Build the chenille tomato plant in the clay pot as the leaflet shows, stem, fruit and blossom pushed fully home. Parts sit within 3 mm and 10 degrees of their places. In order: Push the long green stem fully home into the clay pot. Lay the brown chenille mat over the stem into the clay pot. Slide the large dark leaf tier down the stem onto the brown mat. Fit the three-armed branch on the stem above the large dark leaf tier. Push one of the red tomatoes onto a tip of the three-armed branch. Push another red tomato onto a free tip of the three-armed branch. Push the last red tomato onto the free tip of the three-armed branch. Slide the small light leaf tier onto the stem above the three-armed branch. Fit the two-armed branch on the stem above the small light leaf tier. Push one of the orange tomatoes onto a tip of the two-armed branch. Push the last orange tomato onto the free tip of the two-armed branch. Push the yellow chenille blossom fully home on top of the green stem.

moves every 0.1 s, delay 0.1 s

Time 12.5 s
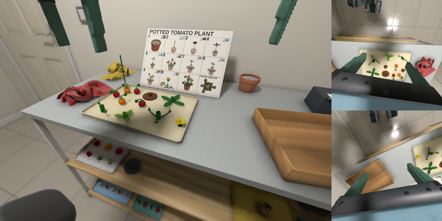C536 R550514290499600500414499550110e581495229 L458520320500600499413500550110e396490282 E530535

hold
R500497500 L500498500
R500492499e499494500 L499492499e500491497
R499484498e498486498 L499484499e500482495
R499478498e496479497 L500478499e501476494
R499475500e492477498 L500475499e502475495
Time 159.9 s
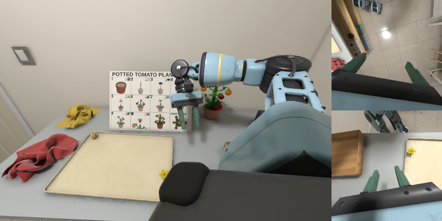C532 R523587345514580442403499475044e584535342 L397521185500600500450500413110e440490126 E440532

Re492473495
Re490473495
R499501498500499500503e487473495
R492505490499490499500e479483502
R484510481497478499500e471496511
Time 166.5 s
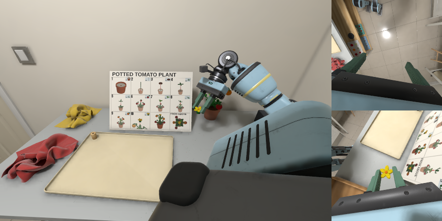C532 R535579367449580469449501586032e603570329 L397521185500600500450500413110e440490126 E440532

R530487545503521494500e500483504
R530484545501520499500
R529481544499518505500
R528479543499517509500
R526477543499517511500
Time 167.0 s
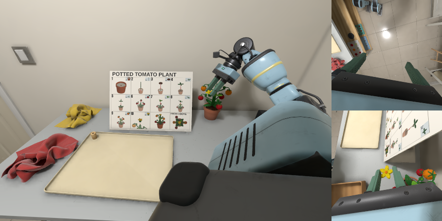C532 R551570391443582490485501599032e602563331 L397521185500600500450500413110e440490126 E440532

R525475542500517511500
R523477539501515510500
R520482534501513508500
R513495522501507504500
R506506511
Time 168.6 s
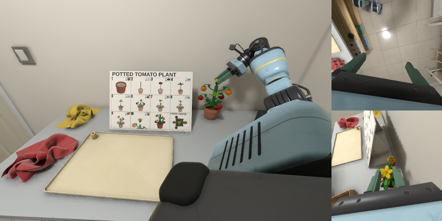C532 R565566413429570509512500599032e595558338 L397521185500600500450500413110e440490126 E440532

R501507500
R501509500
R501511500
hold
hold
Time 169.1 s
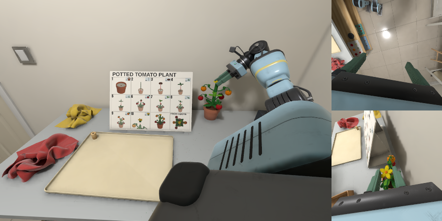C532 R565568413428569509512499599032e596559337 L397521185500600500450500413110e440490126 E440532

hold
R501505501
R500500501
R500499501
hold
hold
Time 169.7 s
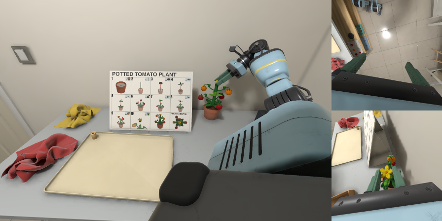C532 R565568413429570508512501599032e595558337 L397521185500600500450500413110e440490126 E440532

R500499500501500499516
hold
hold
R500499500500500500500
hold
hold
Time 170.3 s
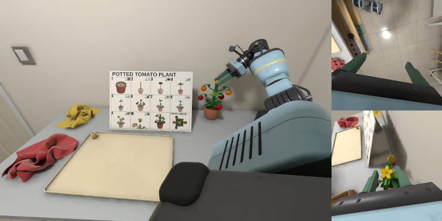C532 R565567413429570508512500599048e595558337 L397521185500600500450500413110e440490126 E440532

hold
R503497500
R507492499
R514486497
R520481495500500500522
R519482492
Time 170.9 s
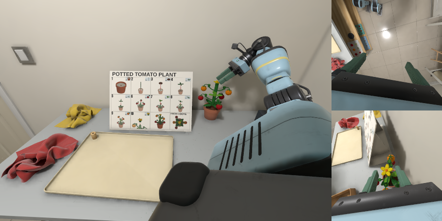C532 R568564412429570509512500599048e594556338 L397521185500600500450500413110e440490126 E440532

R515485490e503493498 Le499500500
R513487490e507491494
R513488490e509489493
R515487490500500500515e510487491
R517486488e512486489
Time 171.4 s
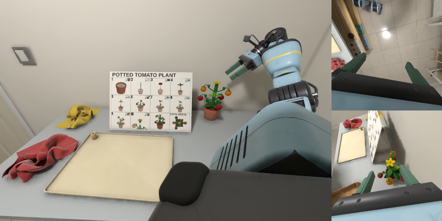C532 R577556407429570509512500599070e596553337 L397521185500600500450500413110e440491126 E440532

R516484487500500500506e512484489
R512487490e509487490
R507493494e505493494
R503498497
hold
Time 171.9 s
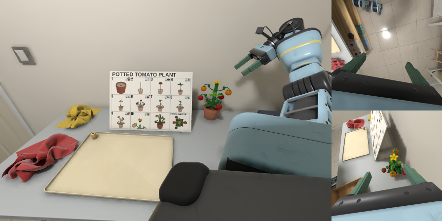C532 R584548402429570509512500599090e601545332 L397521185500600500450500413110e440491126 E440532

R500500500
hold
hold
hold
hold
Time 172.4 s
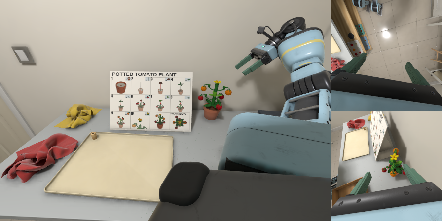C532 R584548402429570509512500599090e601545332 L397521185500600500450500413110e440491126 E440532

hold
hold
hold
hold
hold
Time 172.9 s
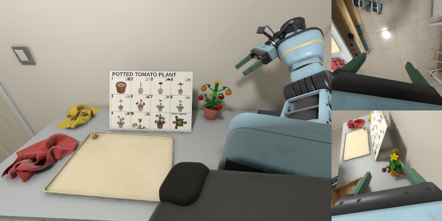C532 R584548402429570509512500599090e601545332 L397521185500600500450500413110e440491126 E440532

done
